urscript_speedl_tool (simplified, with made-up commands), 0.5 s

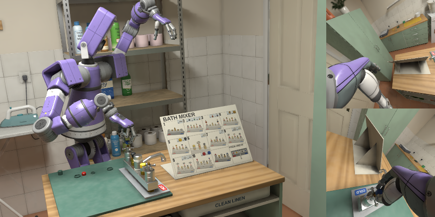R -205 535 1568, 0 100 -1, 94 0 -34, 13, tips 15 33 124, 24 61 125, 7 62 125, -10 43 56. L -2 88 2012, 0 100 0, -84 0 54, 96, tips 15 12 123, 21 -106 124, 4 -106 125, -13 -107 122. Base. Camera 704, -2 24 97, 100 7 0

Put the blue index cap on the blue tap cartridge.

right: speedl(in_tool([0.004, -0.003, 0.017, 0.00, 0.02, 0.00]), a=5)
right: rq_move(255)
right: set_thumb([0.000, 0.000, 0.000])
right: set_index([0.000, 0.000, 0.000])
right: set_middle([0.000, 0.000, 0.000])
right: set_ring([0.000, 0.000, 0.000])
left: speedl(in_tool([0.000, 0.000, 0.000, 0.00, 0.00, 0.00]), a=5)
left: rq_move(0)
left: set_thumb([0.000, 0.000, 0.000])
left: set_index([0.000, 0.000, 0.000])
left: set_middle([0.000, 0.000, 0.000])
left: set_ring([0.000, 0.000, 0.000])
set_base([0.000, 0.000, 0.000])
